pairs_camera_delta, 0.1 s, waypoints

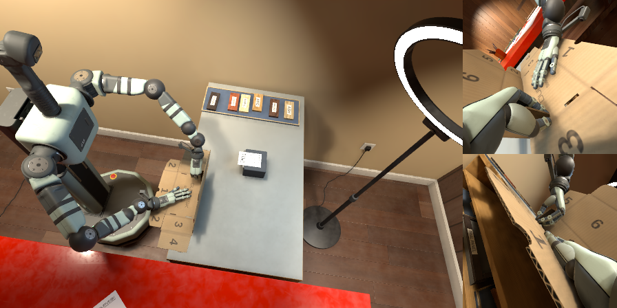R -274 228 1428, 35 30 89, 85 -50 -17, 25, tips 46 88 63, 22 121 81, 3 129 85, -16 122 82. L -184 108 1434, -7 52 85, 2 -86 52, 0, tips 13 -31 104, 17 -42 104, 3 -42 105, -10 -44 101. Base. Camera 2179, 7 -50 -86

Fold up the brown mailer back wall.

R: position x=-4 y=+1 z=+11 rotation rx=-1.6 ry=-1.3 rz=+0.5 grip=-3 thumb thumb_x=+2 thumb_y=-1 thumb_z=+1 index index_x=+0 index_y=-4 index_z=+3 middle middle_x=+0 middle_y=-6 middle_z=+5 ring ring_x=+1 ring_y=-4 ring_z=+5 | L: position x=+2 y=-6 z=+10 rotation rx=+0.1 ry=-0.6 rz=-0.1 thumb thumb_x=+2 thumb_y=-16 thumb_z=-6 index index_x=+0 index_y=+8 index_z=-4 middle middle_x=+1 middle_y=+7 middle_z=-3 ring ring_x=+1 ring_y=+4 ring_z=-2 | base forward=+0 left=+17 turn_left=+0.0
